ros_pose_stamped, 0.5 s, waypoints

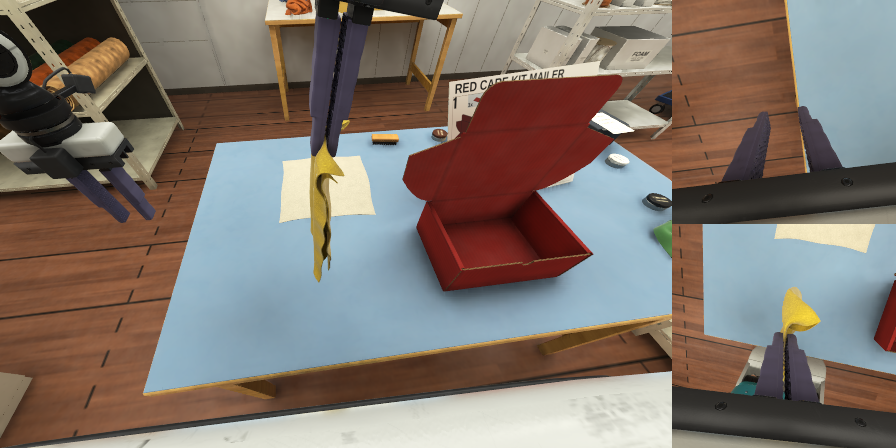R 380 -17 334, -1 17 -99, 3 -99 -17, 4. L 483 341 139, 0 0 -100, 4 -100 0, 36. Base. Head -6 52. Camera 145 -7 487, 62 -6 -78, -10 -100 0
right_pose: {position: {x: 0.3801, y: -0.0175, z: 0.3340}, orientation: {x: -0.996, y: -0.017, z: 0.004, w: 0.084}}
right_gripper: {position: 0.0036}
left_pose: {position: {x: 0.4835, y: 0.3408, z: 0.1386}, orientation: {x: -1.000, y: -0.018, z: 0.000, w: 0.000}}
left_gripper: {position: 0.0360}
base: {forward: 0.0000, left: 0.0000, turn_left: 0.000}
head: {pan: -0.099, tilt: 0.902}

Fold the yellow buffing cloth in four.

right_pose: {position: {x: 0.3776, y: 0.0554, z: 0.3238}, orientation: {x: -0.993, y: -0.018, z: 0.001, w: 0.120}}
right_gripper: {position: 0.0010}
left_pose: {position: {x: 0.4809, y: 0.3562, z: 0.1408}, orientation: {x: -1.000, y: -0.019, z: 0.000, w: 0.001}}
